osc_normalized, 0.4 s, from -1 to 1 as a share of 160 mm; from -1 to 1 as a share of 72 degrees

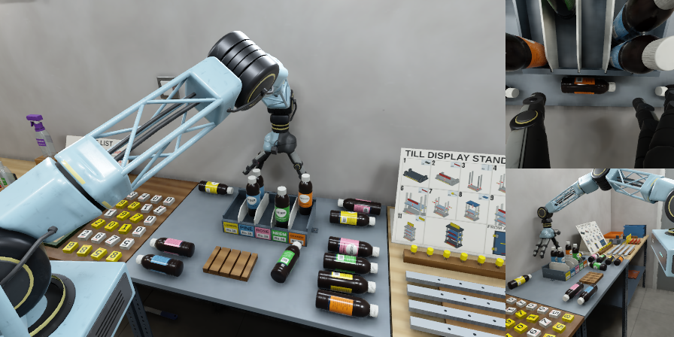R 822 -374 127, -4 3 -100, 26 97 1, 152, tips 0 -92 176, 30 124 157, 0 90 178, -30 124 157. Base. Camera -228 -406 717, 88 11 -47, 9 -99 -6

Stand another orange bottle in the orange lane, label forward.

[0.009, -0.006, -0.177, 0.000, 0.000, 0.000, -1.00, 0.000, 0.000, 0.000, 0.000, 0.000, 0.000, 0.000, 0.000, 0.000, 0.000, 0.000, 0.000, 0.000, 0.000, 0.000]
